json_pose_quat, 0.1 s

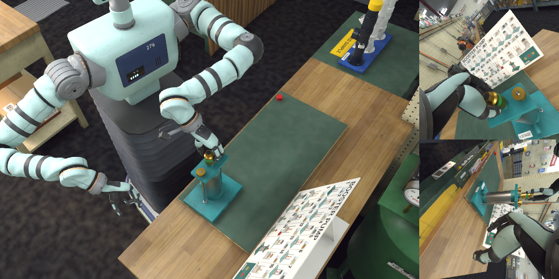R 397 -308 164, 55 -15 -82, 27 96 1, 32, tips 13 8 105, 13 70 106, 5 37 62. L 468 -45 266, 0 0 -100, -91 -42 0, 25, tips 13 -19 105, 17 -59 105, 4 -56 106. Base. Camera 949 -385 1144, -48 35 -80, 64 76 -5
{"right": {"position": [0.397, -0.308, 0.164], "rotation": [0.299, 0.129, 0.945, -0.038], "gripper": 0.032, "thumb": [0.013, 0.008, 0.105], "index": [0.013, 0.070, 0.106], "middle": [0.005, 0.037, 0.062]}, "left": {"position": [0.468, -0.045, 0.266], "rotation": [0.002, -0.843, 0.538, 0.002], "gripper": 0.025, "thumb": [0.013, -0.019, 0.105], "index": [0.017, -0.059, 0.105], "middle": [0.004, -0.056, 0.106]}, "base": [0.000, 0.000, 0.000]}

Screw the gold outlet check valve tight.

{"right": {"thumb": [0.013, 0.009, 0.105]}, "left": {"position": [0.467, -0.046, 0.266], "gripper": 0.007, "thumb": [0.015, -0.042, 0.098], "index": [0.017, -0.042, 0.101], "middle": [0.004, -0.048, 0.103]}}
